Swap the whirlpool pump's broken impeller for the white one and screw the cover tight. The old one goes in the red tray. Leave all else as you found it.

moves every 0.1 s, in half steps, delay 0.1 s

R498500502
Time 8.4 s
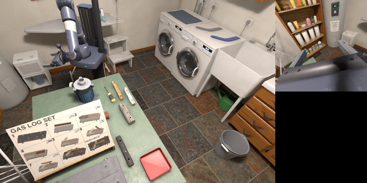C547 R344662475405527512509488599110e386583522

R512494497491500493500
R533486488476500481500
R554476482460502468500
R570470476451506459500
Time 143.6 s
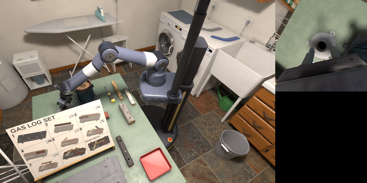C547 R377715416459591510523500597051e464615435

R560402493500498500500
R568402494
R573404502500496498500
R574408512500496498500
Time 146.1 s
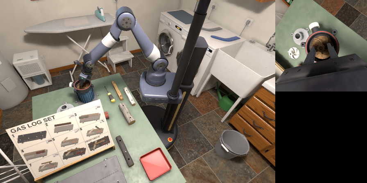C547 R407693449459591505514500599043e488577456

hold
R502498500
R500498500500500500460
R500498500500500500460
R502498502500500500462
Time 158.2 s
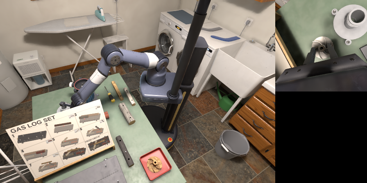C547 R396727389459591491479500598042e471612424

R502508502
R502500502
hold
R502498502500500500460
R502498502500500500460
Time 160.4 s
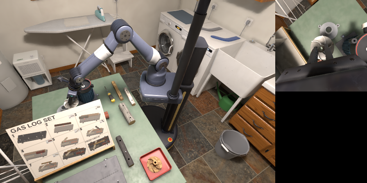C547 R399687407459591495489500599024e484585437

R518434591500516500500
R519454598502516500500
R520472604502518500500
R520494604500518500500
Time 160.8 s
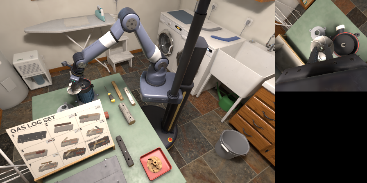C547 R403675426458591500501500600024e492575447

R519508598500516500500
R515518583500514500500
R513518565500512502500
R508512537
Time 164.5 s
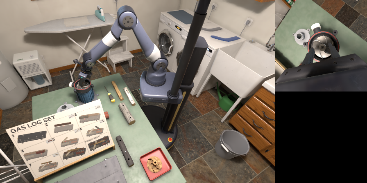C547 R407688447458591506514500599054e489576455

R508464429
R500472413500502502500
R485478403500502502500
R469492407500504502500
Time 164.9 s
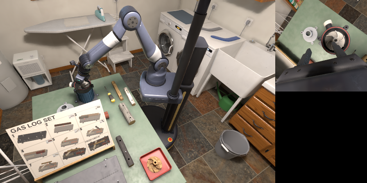C547 R407681431457590507516500599072e494574449

R451510423498504502500
R437530445498502502500
R430552468500502502500
R428572484500502502500
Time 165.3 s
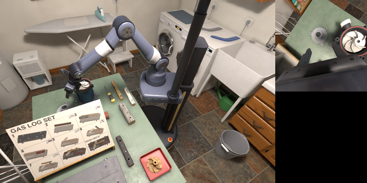C547 R396685415457590508518500598072e486582440

R430586500498502502500
R436592507498502502500
R445592512
R453586513
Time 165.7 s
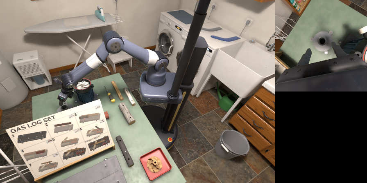C547 R381704414456590509520500598072e472600436

R461572514500500504500
R473554511
R489524505
R498504504
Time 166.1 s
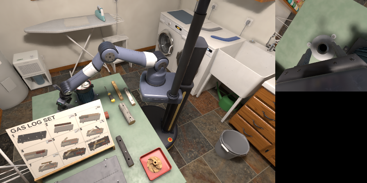C547 R373718416455589509520500598072e464615435

hold
hold
hold
R500514502500500500494
R500532502
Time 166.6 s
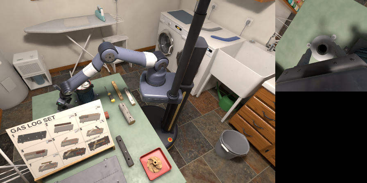C547 R373718416455589509520500598072e463616435

R500544502
R502542502
R502534502
R502526502
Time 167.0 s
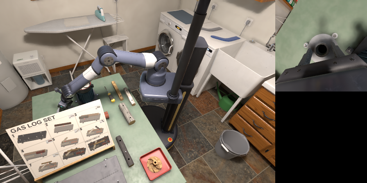C547 R373726417455589509520500598066e461622435

R502514502
hold
hold
R502498502498500500460
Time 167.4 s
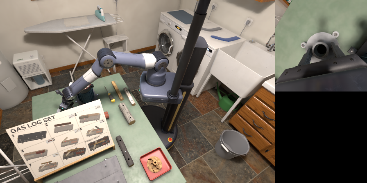C547 R373730417455589509520500598066e461625434

R502498502498500500460
R502498502500500500460
R502496500500500500460
R500498500500500500490
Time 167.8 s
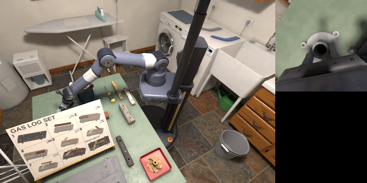C547 R373730417455589509520500598048e461625435

R500498502500500500490
R502498502500500500490
hold
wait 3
R504476500
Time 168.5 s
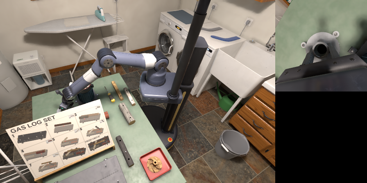C547 R373730416455589509520500598048e461625434

R510454497
R523434491
R540428483
R559422473
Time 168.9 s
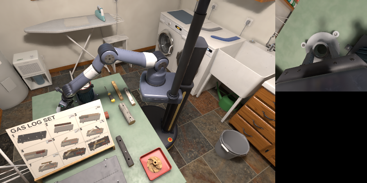C547 R376720415455589509520500598048e463618434

R575426469500498500500
R587424466
R591426470500498498500
R594428477500496498500
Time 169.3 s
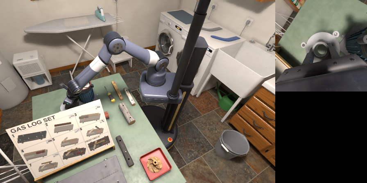C547 R393704408455589508519500598048e474599432

R593428489500496500500
R586432512500496500500
R573438536500496498500
R550448565500496498500
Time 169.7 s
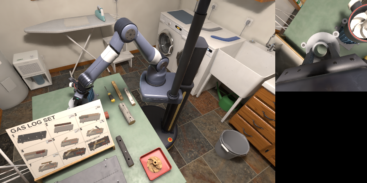C547 R411690408455589507515500599048e489582434

R524458588500496500500
R498468603500496500500
R479476613500496500500
R466484611
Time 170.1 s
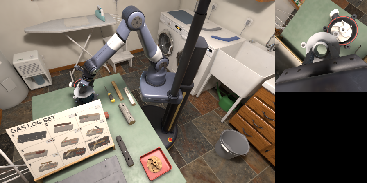C547 R415682427455589505512501599048e498572445

R463490599502498500500
R467502578
R476512557500498502500
R486518534
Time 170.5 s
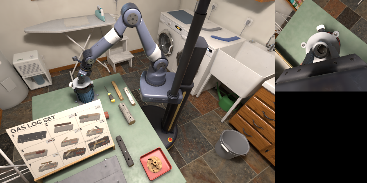C547 R407682446455589505510500599048e495572455

R494520517
R499514506
hold
hold
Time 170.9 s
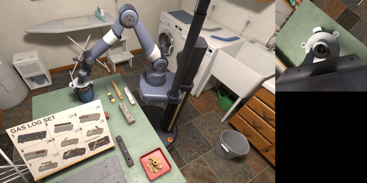C547 R405685449454589504510500600048e491574457

R504504500
R504510500
R502514502
R502514502
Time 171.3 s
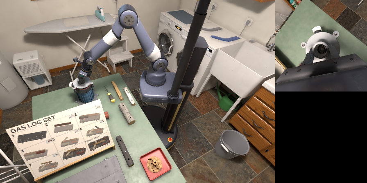C547 R406687449454589504510500600048e491574456

R502512502
R502510500
R502508500
R502504502
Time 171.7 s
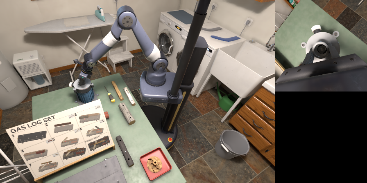C547 R406690449454589504510500600048e489576456

R502502502
R502502502500500500500
hold
hold
R502498502
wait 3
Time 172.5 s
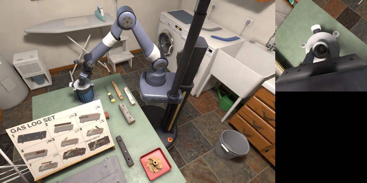C547 R406690449455589505510500600048e489576456

R500498500500500500524
hold
hold
hold
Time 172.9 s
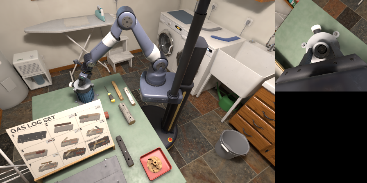C547 R405690449455589505510500600066e488576456

hold
hold
R502492502
R502476502
R502456502
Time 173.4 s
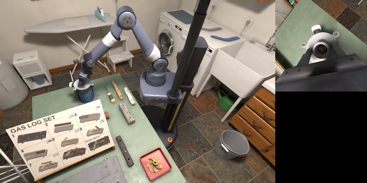C547 R405689449455589505510500600072e489576456

R502438502
R502440502
R502466502
hold
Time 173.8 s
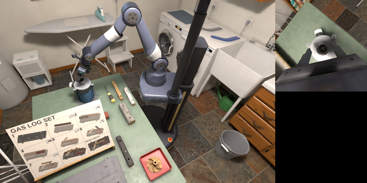C547 R406678449454589505510500600072e495572457

R502500500
hold
R514500500498506498488
R542500499495520494500
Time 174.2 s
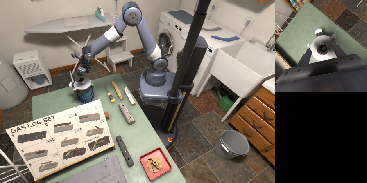C547 R406678449455589505511500599072e496571457

R572504498493536493500
R598514497493548489500
R610530498492556487500
R611550500495556489500
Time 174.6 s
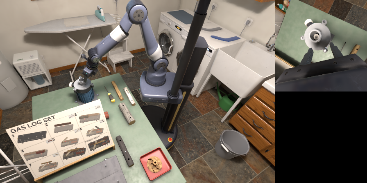C547 R423680448463592512539503592060e502568456

R605568500497554490500
R595582501497550492500
R583592505497544494500
R571596506499538494500
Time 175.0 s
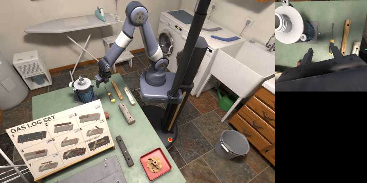C547 R444696448476595522571502570060e502569451

R563594505500532496500
R551582502500526498500
R534556502500518498500
R518530502500510498500
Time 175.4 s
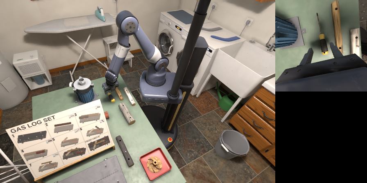C547 R456715449483595526585500553060e490577444

hold
hold
R502516498500500500492
R503536494500502500500
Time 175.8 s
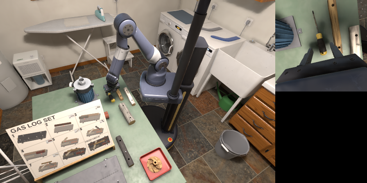C547 R458717449484595527586500551060e488580442

R505548491
R505552491500502500500
R504546496
R500536498498502502500
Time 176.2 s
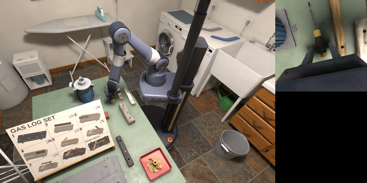C547 R458728447485595527587499550052e481588437

R500528500
R502520502500500500500
R502510502
hold
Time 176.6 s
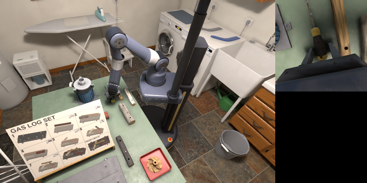C547 R458734447485595527587500549052e477594435

hold
R502498502500500500460
R502498502500500500460
R500500502500500500460
R500500502500500500462
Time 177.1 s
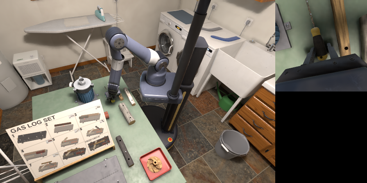C547 R458734447485595527587500549039e476594435

hold
hold
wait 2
R498484500494502499500
R498468496487504495500
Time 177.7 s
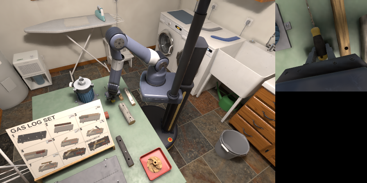C547 R458734447485595527587500549033e476594435

R496456496483504492500
R496452498479506488500
R492450501474506487500
R490448501470506487500
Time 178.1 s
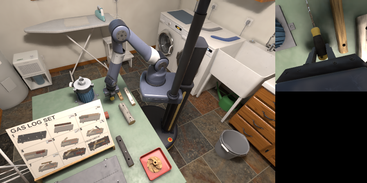C547 R457726446491598516589500546033e481586443

R488442501466508486500
R486434504460510482500
R483430508454512481500
R480428516450512482500
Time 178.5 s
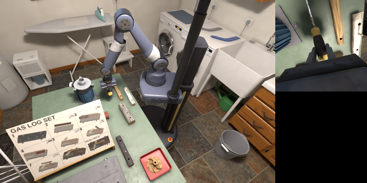C547 R455714446503600492592500540033e486578457

R477430525446512482500
R477436531446512482500
R478444539446512484500
R481452544446512484500
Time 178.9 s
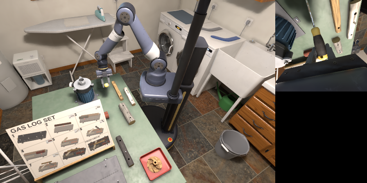C547 R450699451514588454595501530033e487577472

R484462552444514484500
R486472556446514486500
R491482559446512488500
R493490561447512490500
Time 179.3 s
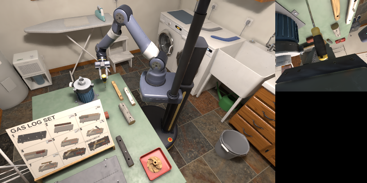C547 R446690462516560421598501520033e481586490

R495502561447512492500
R499512559451512493500
R501520548459510495500
R502520534471506495500
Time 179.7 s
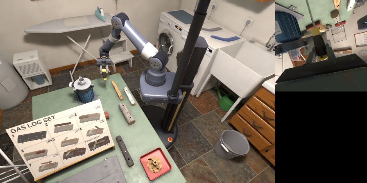C547 R444690475510524404599501511033e476604508

R502518518484504498500
R503516506
hold
R502502498
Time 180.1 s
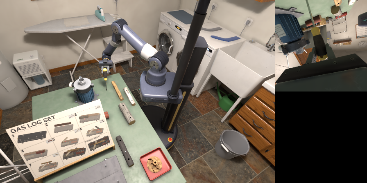C547 R444694480507510401600500507033e474615514

hold
hold
R501506510516500500506
R499512522534500502500
R498516532545500503500
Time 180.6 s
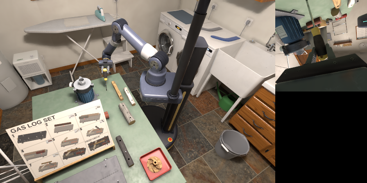C547 R444695482507516402600499507033e474614514

R500516532547500505506
R499516530547500505500
R499514526547500503500
R500512518549500503506
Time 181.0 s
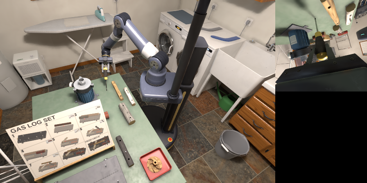C547 R443699488506548413600500507032e479603512

R501506508549500503500
R500504502547500503500
R500502502547500503500
R500502504545500503500
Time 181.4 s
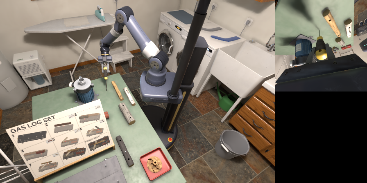C547 R443700490505575434600500507032e483591503

R502500504541498503500
R502500502524498501500
R500500500510500501500
hold
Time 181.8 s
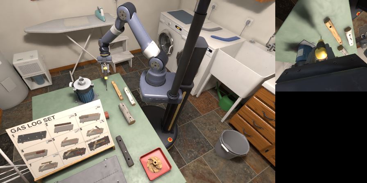C547 R443700491504588453600500508032e487583495

hold
R500476496502498502490
R497450492502496504500
R492424481505490506500
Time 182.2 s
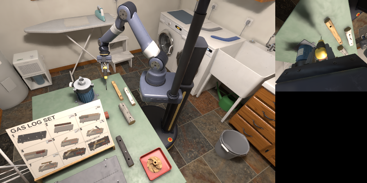C547 R442697490503589455600501509032e488581493

R487412471509484507500
R477402460511476511500
R472398451513470513500
R470398445516466514500
